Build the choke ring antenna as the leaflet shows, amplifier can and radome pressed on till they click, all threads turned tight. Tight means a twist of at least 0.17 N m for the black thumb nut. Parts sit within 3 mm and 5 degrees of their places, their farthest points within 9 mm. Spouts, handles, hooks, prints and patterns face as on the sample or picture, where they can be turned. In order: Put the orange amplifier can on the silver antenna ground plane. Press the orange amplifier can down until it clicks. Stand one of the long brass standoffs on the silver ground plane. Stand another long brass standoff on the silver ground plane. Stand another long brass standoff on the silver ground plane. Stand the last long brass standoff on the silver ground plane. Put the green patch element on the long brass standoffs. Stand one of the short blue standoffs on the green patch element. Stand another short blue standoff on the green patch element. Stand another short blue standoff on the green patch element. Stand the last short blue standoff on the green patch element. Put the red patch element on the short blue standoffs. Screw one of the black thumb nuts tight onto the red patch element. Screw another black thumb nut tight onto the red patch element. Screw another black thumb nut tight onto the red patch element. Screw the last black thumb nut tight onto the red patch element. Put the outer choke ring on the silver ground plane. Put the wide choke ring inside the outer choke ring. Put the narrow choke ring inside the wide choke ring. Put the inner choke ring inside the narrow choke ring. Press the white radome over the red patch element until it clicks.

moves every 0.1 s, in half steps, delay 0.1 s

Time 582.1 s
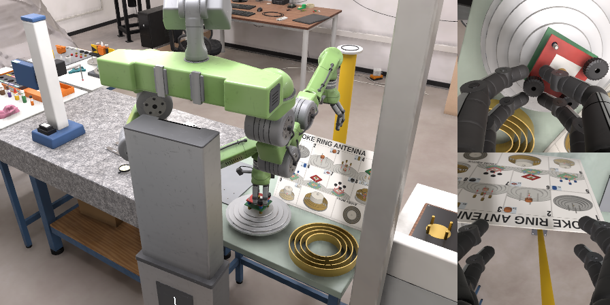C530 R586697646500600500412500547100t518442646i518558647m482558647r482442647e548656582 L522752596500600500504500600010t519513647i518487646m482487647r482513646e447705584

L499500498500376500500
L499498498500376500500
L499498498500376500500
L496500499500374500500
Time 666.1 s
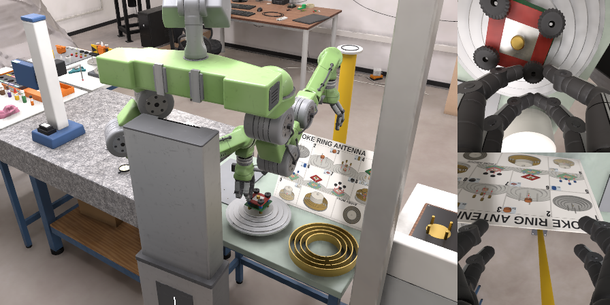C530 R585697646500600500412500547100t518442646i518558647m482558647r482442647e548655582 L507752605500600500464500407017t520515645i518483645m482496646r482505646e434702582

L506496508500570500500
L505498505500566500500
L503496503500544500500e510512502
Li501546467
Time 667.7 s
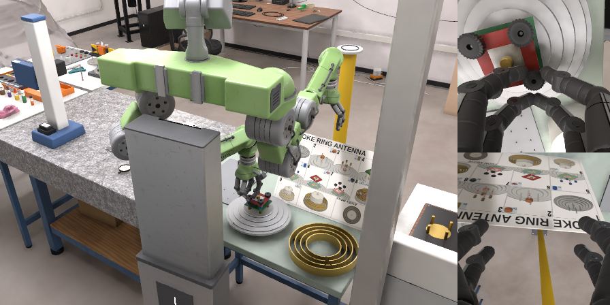C530 R586697646500600500412500547100t518442646i518558647m482558647r482442647e548655582 L510752605500600499423500436013t518515645i518486645m482496646r482505646e437705583

Lt499501500m500496500r500504500
L490490506t499500499i500500499m500496500r500504500
L493474504t500500499i500500499
L495460503t500507500i500494500m500489500r500511500
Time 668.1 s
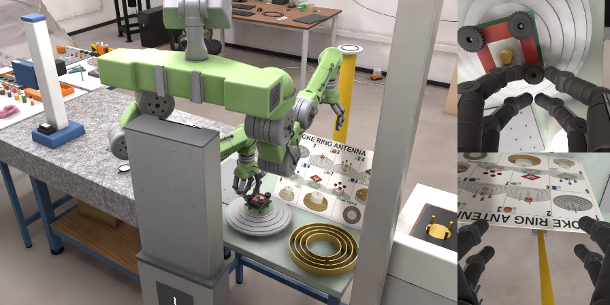C530 R586697646500600500412500547100t518442646i518558647m482558647r482442647e548655582 L509752606500600500424500436021t518518646i518481646m482492646r482509646e437705583

L496456499t500509500i500492500m500484500r500515500
L499466496t500507501i500494501m500486500r500513500
L499482496t500501501i500499501
L499496498t500498501m500497500r500502500
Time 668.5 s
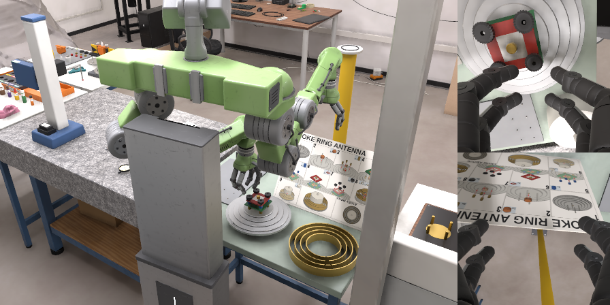C530 R586697646500600500412500547100t518442646i518558647m482558647r482442647e548655582 L508743607500600500424500435035t518526646i518475646m482477646r482523646e438701583

hold
hold
Lm500501500 B498499499
B490496496
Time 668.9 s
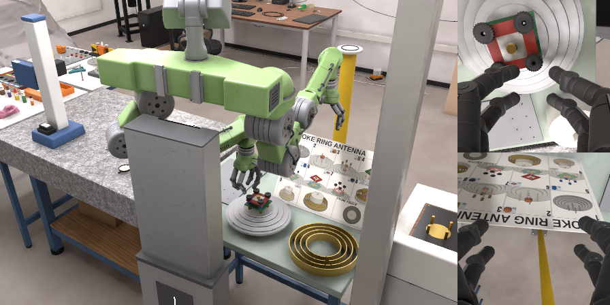C530 R586697646500600500412500547100t518442646i518558647m482558647r482442647e548655582 L508743607499600500424500435031t518524647i518476646m482476646r482524646e438700583

B478492492
B464487488
L497494485502500499500 B453483484
B445480481
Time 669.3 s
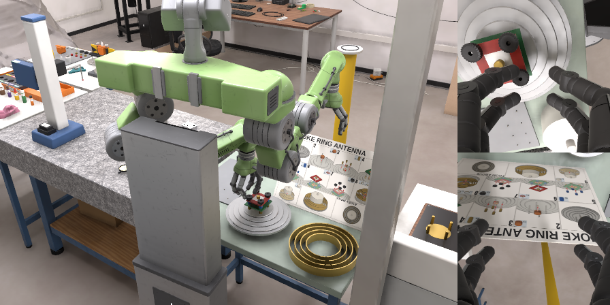C530 R587698638500600499413501549100t518442646i518558647m482558647r482442647e548655571 L509744600499600499423499437031t518524647i518476646m482476646r482524646e437700575

B440478479
B437477478
B438478478
B441479479
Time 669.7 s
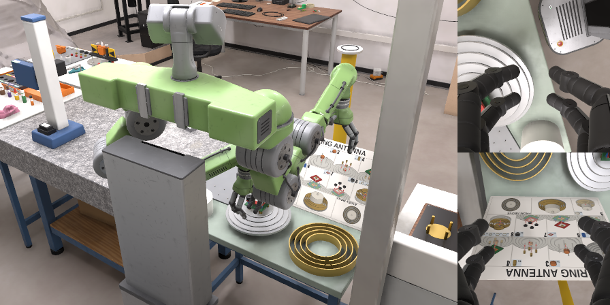C530 R588697598500600500416500555100t518442646i518558647m482558647r482442647e546655542 L508743566500600500419500442031t518524647i518476646m482477646r482524646e435700552

B448481481
B456484484
B467488488
B479492493
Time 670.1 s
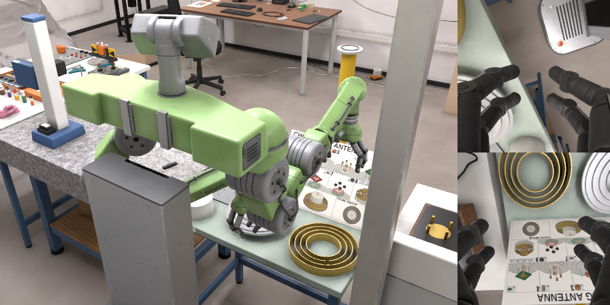C530 R588697573500600500419500558100t518442646i518558647m482558647r482442647e542655515 L506743544500600500416500446031t518524647i518476646m482477646r482524646e433700531

hold
hold
hold
hold
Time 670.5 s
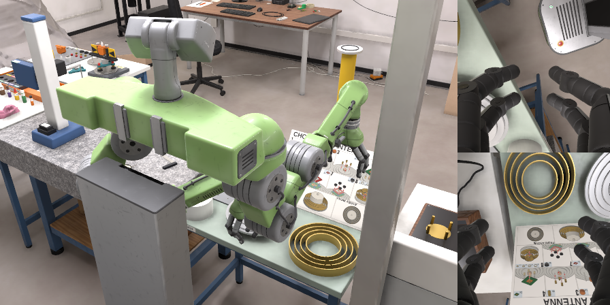C530 R587697565500600500420500559100t518442646i518558647m482558647r482442647e541656508 L505743538500600501415500447031t518524647i518476646m482477646r482524646e432700525

hold
hold
hold
hold
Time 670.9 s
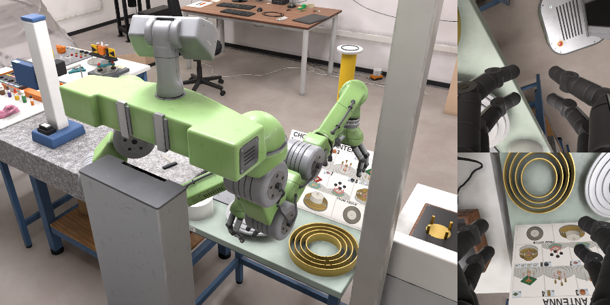C530 R587697567500600500420500559100t518442646i518558647m482558647r482442647e541655508 L505743539500600500415500447031t518524647i518476646m482477646r482524646e432700526

hold
hold
R500502502500498500500t500501500i500499500m500499500r500501500e503518505 L501502502500502500500t501501500i500499500m500499500r500501500
R502512499500488500500t500495500i500505500m500505500r500495500e505524503 L505504503500514500500t501507500i500493500m500493500r500506500
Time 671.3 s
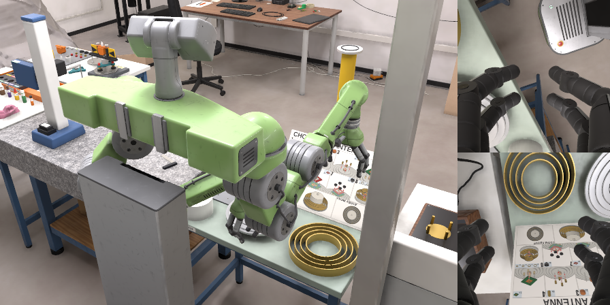C530 R587697566500600500420500559100t518442646i518558647m482558647r482442647e541655508 L505743539500600500415500447031t518524647i518476646m482477646r482524646e432700526

R505524495500476500500t500494500i500506500m500506500r500494500e505532503 L513508505500528500500t500512500i500488500m500488500r500512500e510508502
R508530494500466500500 L521510509500536500500t500516500i500483500m500483500r500516500
R510538494500462500500 L522514509500538500500t500517500i500482500m500482500r500518500
R512540494500460500500 L522514509500540500500t500518500i500481500m500481500r500519500
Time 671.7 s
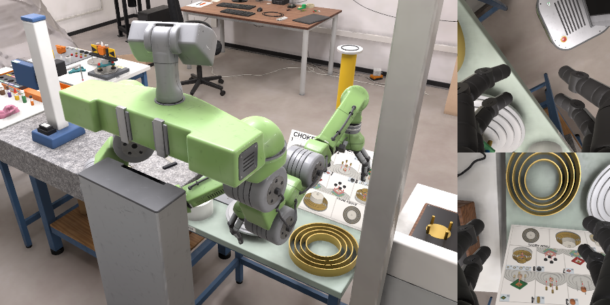C530 R589701566500600500412500547110t518437646i518563647m482563647r482437647e542661509 L508745540500600500408500461053t518535647i518466647m482466646r482534646e435702526

R511540496500460500500 L522514511500540500500t500518500i500481500m500481500r500519500
R511540496500462500500 L522514511500538500500t500518500i500481500m500481500r500519500
R511538496500462498500 L522514511500538498500
R509538496502462499500 L521514509500538498500
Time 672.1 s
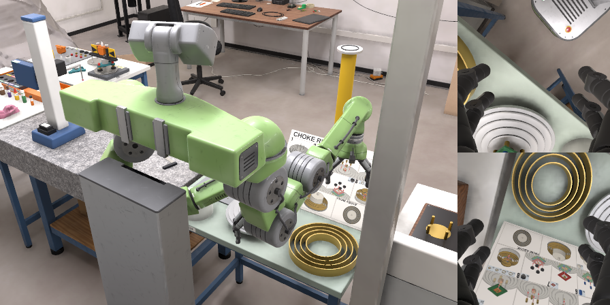C530 R591710566499600499402500521111t518436646i518563647m482563647r482437647e543665508 L513748543499600500401499488098t519558647i518443647m482443647r482557647e440704527

R509538496502462500500 L521512509500540498500
R509538496500462500500 L520512511500540500500
R512538494500462500500 L522514511500538500500
R511538496500462498500 L522514511500538500500
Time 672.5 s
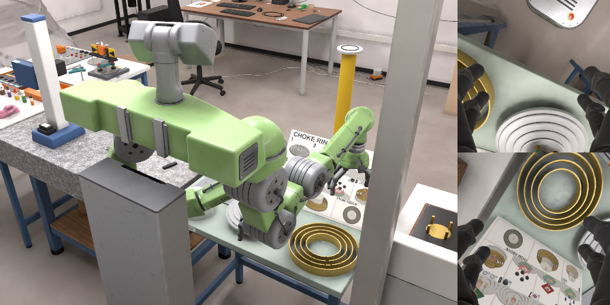C530 R594719565500600500401500490111t518436646i518563647m482563647r482437647e544669508 L518751545500600500402500519111t519564647i518436647m482436647r482564647e445707529

R511538496500462498500 L522514511500538498500
R509538496500462500500 L522512511500538498500
R509538496500462500500 L520512511500538498500
R509538496500460500500 L521512509500540500500
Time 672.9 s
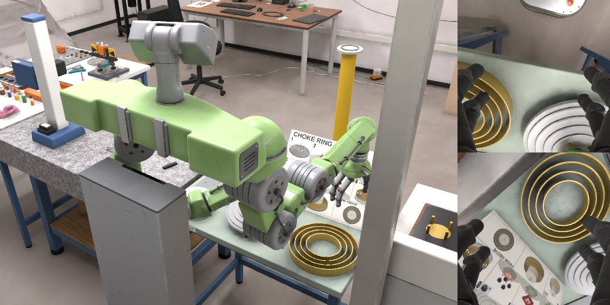C530 R597726565500600500406500467111t518436646i518563647m482563647r482437647e545672508 L523754548500600500409500542112t519564647i518436647m482436647r482564647e450709530

R509538496500462498500 L521514509500538500500
R511536496502462499500 L522514511500538498500
R511538496500462500500 L522514511500538498500
R511538496500462500500 L520512511500540498500
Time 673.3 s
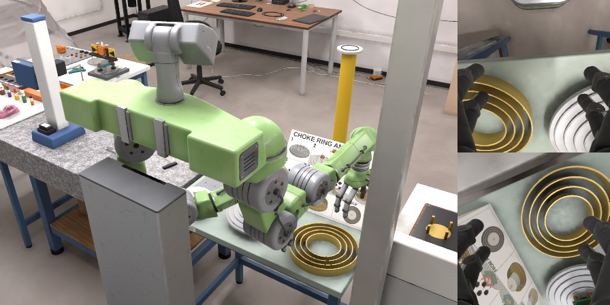C530 R599735564500600500419500442111t518436646i518563647m482563647r482437647e546675508 L528757550500600499424500565112t519564647i518436647m482436647r482564647e454710532

R509538496500462500500 L520512511502540500500
R509538496502462499500 L520512511502538500500
R509536496502462499500 L521512509500538500500
R509538496500462500500 L520514511500538498500
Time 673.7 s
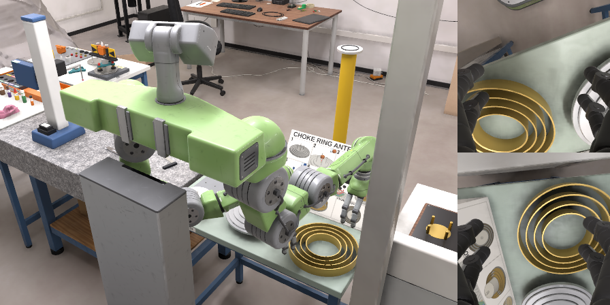C530 R602744564500600500440500420111t518436646i518563647m482563647r482437647e548677508 L533760552499600500448500585112t519564647i518436647m482436647r482564647e459711533

R509538496500462500500 L522514511500538498500
R511538496500462498500 L522514511500538498500
R511538496500462498500 L520512511500538500500
R509536496500462500500 L518512510500536500500
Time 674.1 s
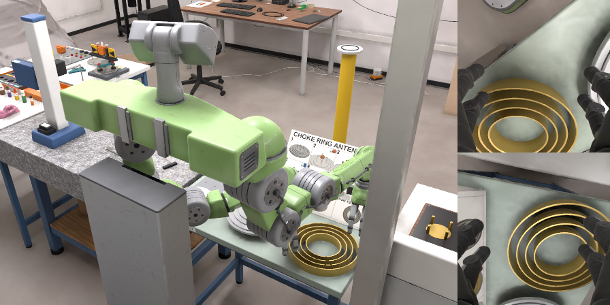C530 R605752563500600500464500407111t518436646i518563647m482563647r482437647e550679509 L538764555500600500473500596112t519564647i518436647m482436647r482564647e464711534

R509536496500462500500 L516510510500532498500
R509538496500462498500 L509506506500520498500
R509536496502462499500
R507532497502466500500
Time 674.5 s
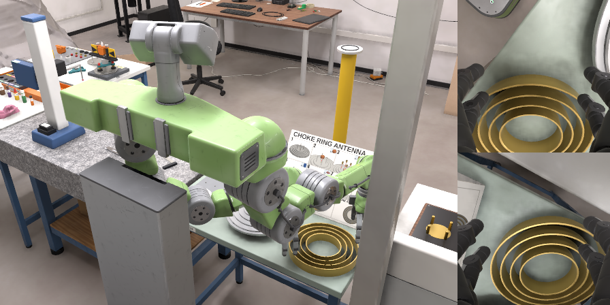C530 R607760563500600499488499401111t518436646i518563647m482563647r482437647e553680510 L541766557500600500491500600112t519564647i518436647m482436647r482564647e467711536

R507526497500470498500
R502516499500482498500
L498498500
hold
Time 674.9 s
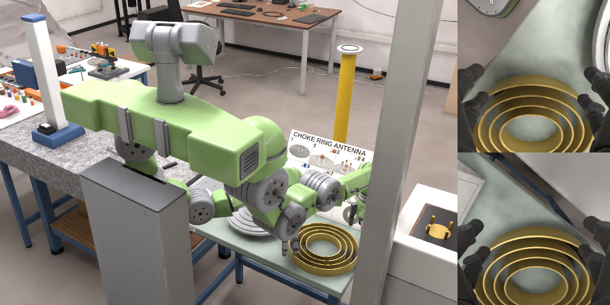C530 R609766562500600500509500400111t518436646i518563647m482563647r482437647e555682511 L541766557500600500492500600112t519564647i518436647m482436647r482564647e467711536

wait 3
L496498499
R496496499
hold
L496498499
hold
hold
R496508499 L498508500
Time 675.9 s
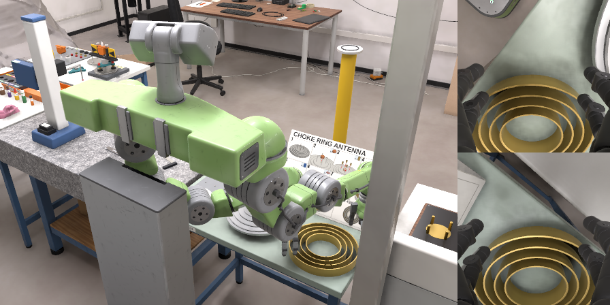C530 R609765562500600500508500400111t518436646i518563647m482563647r482437647e555682511 L541765556500600500491500600112t519564647i518436647m482436647r482564647e467711536

R496520499e503516503 L500520500e504500501
R496532499e503512503 L500532500e502506500
R496536499 L500538500
R496532499 L498534500
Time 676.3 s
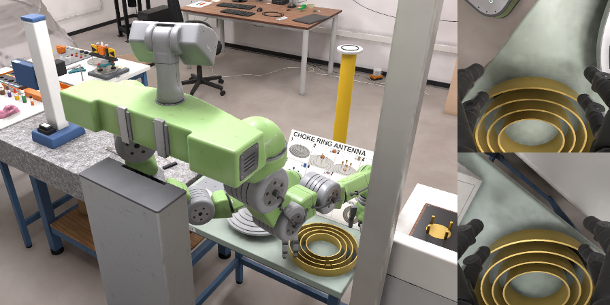C530 R609768562500600500508500400111t518436646i518563647m482563647r482437647e555684511 L542768556500600500491500600112t519564647i518436647m482436647r482564647e467712536

R496524499 L498522500
L496510499
hold
R497498497 L496500499
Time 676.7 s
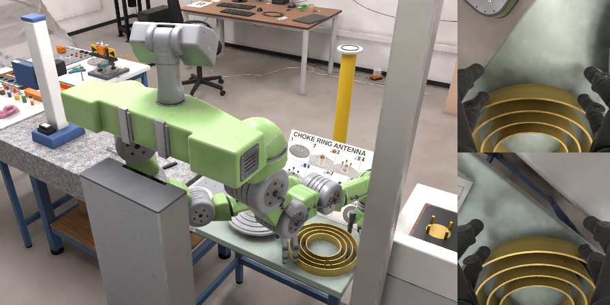C530 R609775562500600500508500400111t518436646i518563647m482563647r482437647e556685512 L542775557500600500491500600112t519564647i518436647m482436647r482564647e467713536

hold
R496498499
R492498498 L502498500
R488498497e494510499 L504498499
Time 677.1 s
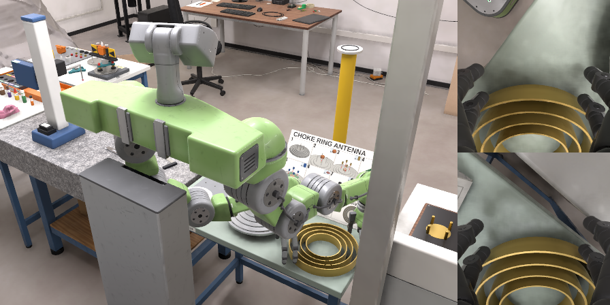C530 R609775562500600500508500400111t518436646i518563647m482563647r482437647e556685512 L542775556500600500492500600112t519564647i518436647m482436647r482564647e467713536

R488498497e493514496 L506498499
R488496499e493518496 L506498499e508498502
R488496499e494514499 L506498501e511490505
R488496499e494512499 L506494501e509488504
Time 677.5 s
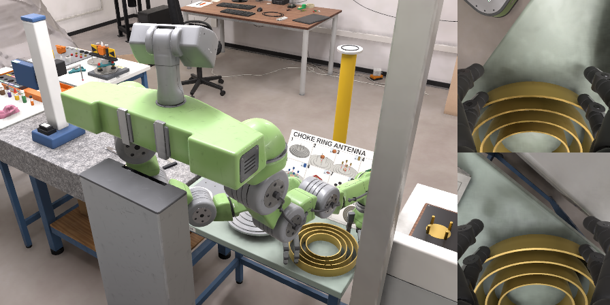C530 R608775562500600500508500400111t518436646i518563647m482564647r482436647e554688511 L543775557500600500492500600112t519564647i518436647m482436647r482564647e468713536

R488482499e493510496 L504480501e508490502
R488464499e493504496 L502458500e505492503
R485436503 L499428504
R478414507 L491408510500502498500m500501500r500498500
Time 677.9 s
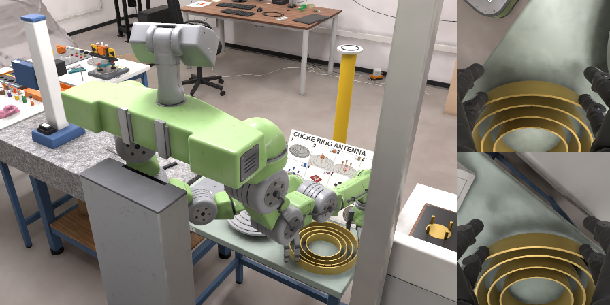C530 R607773562501600500508500400111t518436646i518563647m482565647r482436647e552690509 L543773557499600500492500600112t519564647i518436647m482435646r482565646e469712536

R465402517500502502500r500501499 L479398522
R452402528 L466398533
R437414543m500498500 L450408546m500502501r500498501
R424428554498502501500r500501500e473482527 L437424557500502500500e489480512
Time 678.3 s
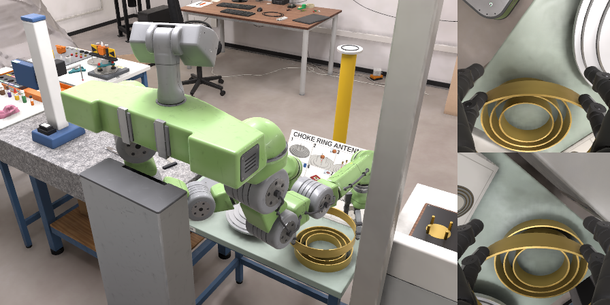C530 R603753565501600501507501400111t518436646i518564647m482565647r482436646e549685509 L539754561500600500493500600112t519564647i518436647m482435646r482565646e467707537

R414450560e470492532 L427444567
R408466567500502502500m500498500r500502501 L422460572498502500500m500503500
R404482570 L417478573
R402494569499502504500m500498500 L415490575500502500500r500497501
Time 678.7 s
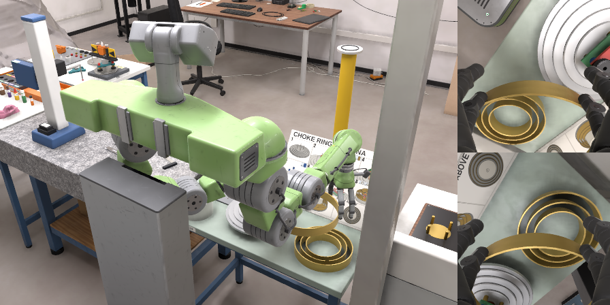C530 R589742577501600500506500400111t518436646i518564647m482565646r482435646e542683514 L525742574500600500494500600112t519564647i518436647m482435647r482565647e459704540

R402500569r500503501 L415496575m500504501
R404502570501502502500m500497500 L415496573502502499500
R404502570 L415498573m500504501r500497500
R404502568501502502500r500504501 L417498573500502500500
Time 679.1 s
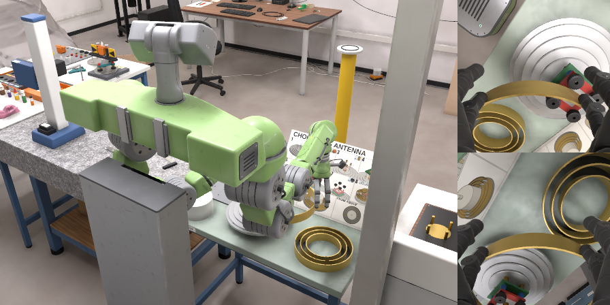C530 R571742592501600499505499400111t518436646i518564647m482564646r482435646e536681522 L507742589500600500495500600112t519564647i518436647m482435646r482565647e450706543

R412504562m500497501 L425502565500502500500m500504501r500496500
R426508553 L438504553
R450522531 L464520533
R472536514r500504501 L484534515m500505501
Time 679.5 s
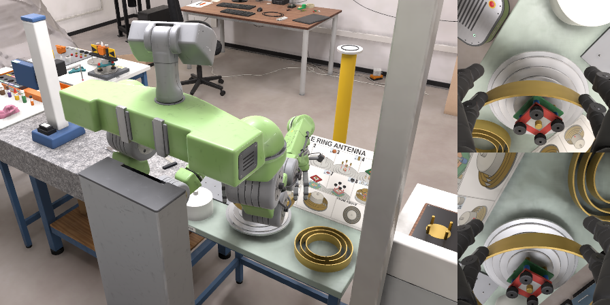C530 R555743605501600499504499400111t518436646i518564647m482565646r482435646e530679531 L491743602500600499497501600112t519564647i518436647m482435646r482565646e446707546

R485542501501502502500m500497501r500505501 L500538502r500496501
R492536498 L505532497
R493522494m500496502 L507518496
Lr500495501
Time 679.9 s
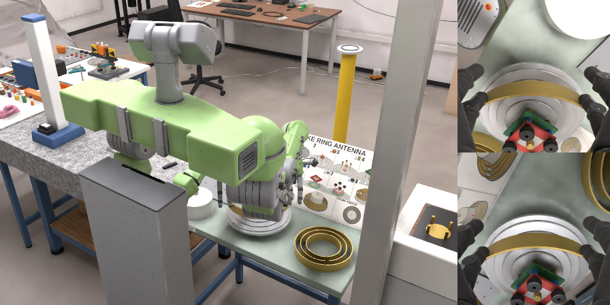C530 R552751607500600500503500400111t518436646i518564647m482565646r482436646e529681533 L488751605499600499497501600112t519564647i518436647m482435646r482565646e444712546

Rm500495502 Lm500505501
R492498498500500500500
R492498498 Lr500494502
Rm500494501r500505502
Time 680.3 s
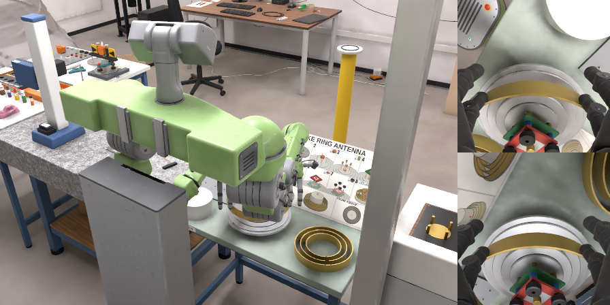C530 R552752607501600500503500400111t518436646i518564647m482565647r482436646e529682533 L488752605499600500497500600112t519564647i518436647m482436646r482565646e444713546

R493500496 L507498497
R493512494 L507508497m500506501
R493528494r500505501 L507522496e500504498
R493540494 L507536496
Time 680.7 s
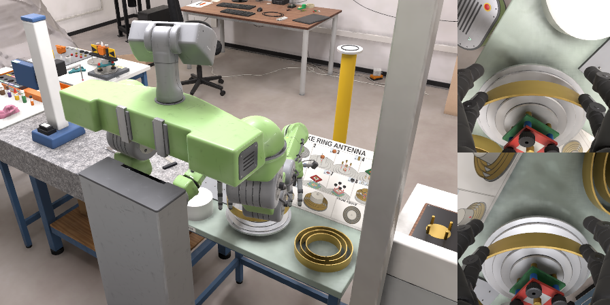C530 R552753607501600500503500400111t518436646i518564647m482565647r482435647e529682533 L488753605499600500497500600112t519564647i518436647m482436646r482565647e444714546

R493542496 L507540496r500494501
R493538496 L507536497r500493501
R493532496m500494500 L505530497
R493524496 L507520497
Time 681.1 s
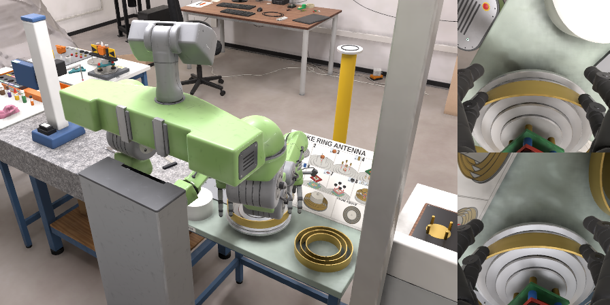C530 R553761606501600500503500400111t518436646i518564647m482565647r482435647e529684534 L488761604499600499497501600112t519564647i518436647m482436646r482565647e443716544

R493516496r500506500 L507514497m500506502
R493508496m500494501 Lr500493501
hold
Rr500506501 Lm500507502
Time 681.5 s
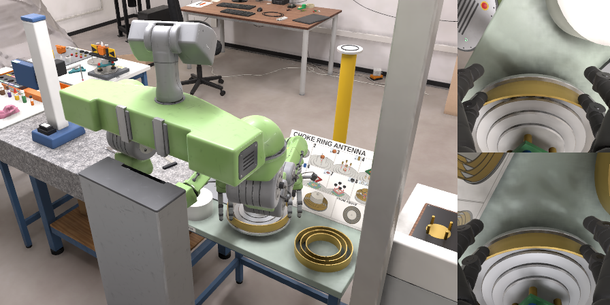C530 R553765606501600500503500400111t518436646i518564647m482565646r482436646e529685534 L488765604499600500497500600112t519564647i518436647m482435646r482564646e443717544

hold
Rm500493502 L505498497
R497498497r500506502 L501498496m500508502
R499500496m500492502 L499498498
R503498497 L497498497m500508501
R503498497 L495498497r500493502
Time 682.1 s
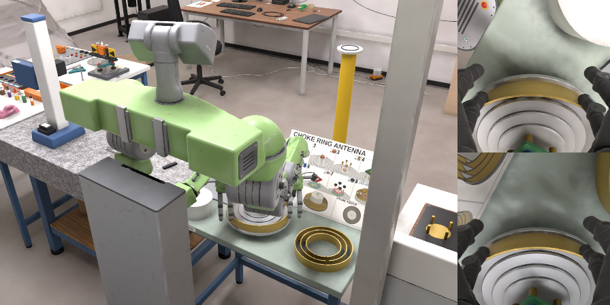C530 R553765606500600500503500400111t518436646i518564647m482564646r482436646e530685534 L488765604500600500497500600112t519564647i518436647m482436647r482564646e443717544

R505496497 L495496497
R505494497 L494494499
R507490497m500497501r500502500 L494490499m500503500r500497501
R507486496r500498499 L492486498m500501500r500499500
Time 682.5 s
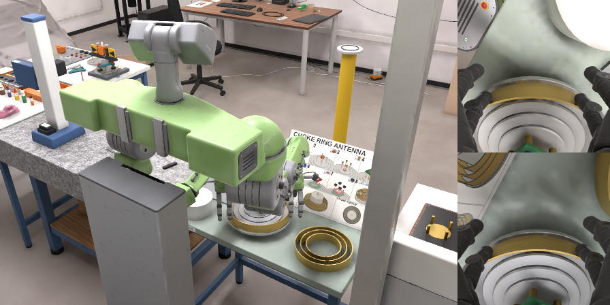C530 R554765606500600500503500400111t518436646i518564647m482559647r482440648e530684535 L487765604500600500497500600112t519564647i518436647m482441647r482559648e442717543

R505478495m500503500r500496499 L493478496m500496500r500504499
R504472493m500505499r500496499 L495474495m500494500r500506499
R504476482m500505499r500497500 L502478482m500495499r500505499
R506484464r500498500 L510486465m500497499r500503499
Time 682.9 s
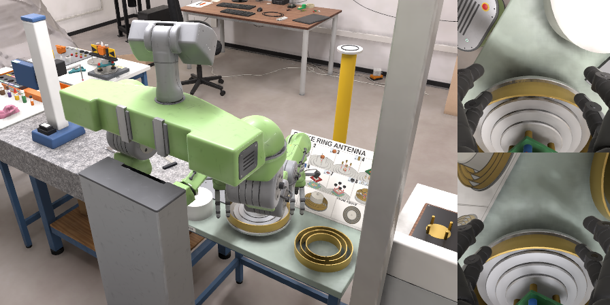C530 R555762606500600500503500400111t518436646i518564647m482560648r482438647e531684534 L486762604500600500497500600112t519564647i518436647m482440648r482560648e442716543

R512492439 L520490439
R517494418 L529492419
R523494401 L539494404
R530494396 L548494398
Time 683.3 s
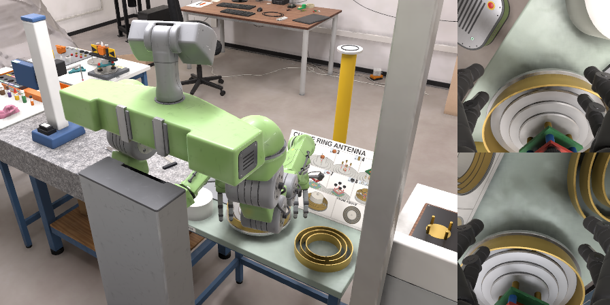C530 R557759596500600500503500400111t518436646i518564647m482563647r482436647e530691523 L489759594500600500497500600112t519564647i518436647m482436647r482564647e440716537

R540496400 L558496403
R550500409 L568498409
R562500420 L582498423
R574500431 L594498434
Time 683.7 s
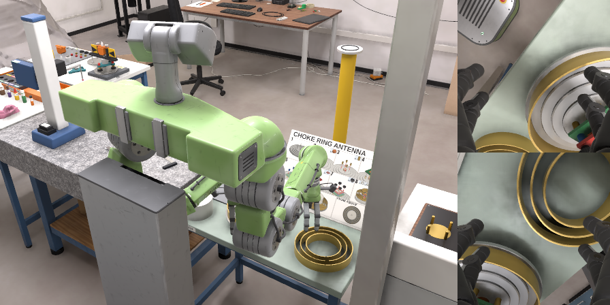C530 R565758576500600501503501400111t518436646i518564647m482563647r482436647e529698507 L501758574500600501496499600112t519564647i518436647m482436647r482564647e439715532

R583498445 L603498448e567492514
R588500457e540484497 L609500458e580490517
R594502468 L612502469
R594508477 L612506479
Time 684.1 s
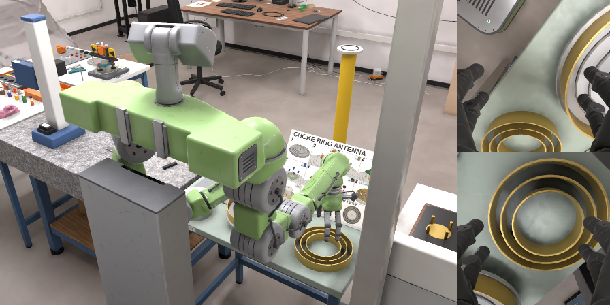C530 R579758565500600500503500400111t518436646i518564647m482563647r482436647e535697502 L518758563499600500496500600112t519564647i518436647m482436647r482564647e452713534

R586518485 L604518487
R574524491 L588524492
R548528495 L560528498
R523524497 L531524499
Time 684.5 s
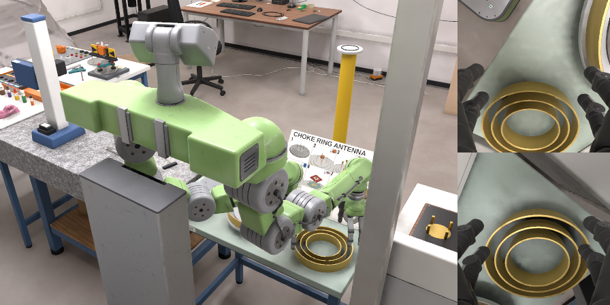C530 R598761561499600500503500400111t518436646i518564647m482563647r482436647e546694505 L541761559499600500497500600112t519564647i518436647m482436647r482564647e469708537

R505514497 L508516500
hold
R496496499
L498498501
